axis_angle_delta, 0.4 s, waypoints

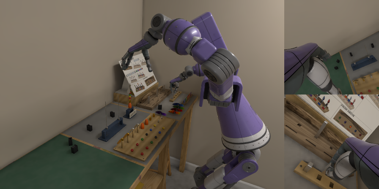R 394 -485 72, 3 -4 -100, 99 -14 4, 0, tips 15 36 124, 16 58 125, 7 44 67, -10 40 59. L 433 299 463, 0 0 -100, -100 0 0, 96, tips 15 12 123, 21 -106 124, 4 -106 125, -13 -107 122. Base. Camera 118 1155 711, 30 -88 -38, -94 -33 3

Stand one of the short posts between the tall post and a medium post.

right position: 7.6 -0.1 2.1; rotation: -0.81 -0.59 0.00 14.3; gripper: 0.0; thumb: 0.1 1.0 -0.3; index: 0.1 -0.9 -0.3; middle: 0.0 0.0 -0.3; ring: 0.0 0.1 -0.2
left position: 0.0 0.0 0.0
base: 0.0 0.0 0.0
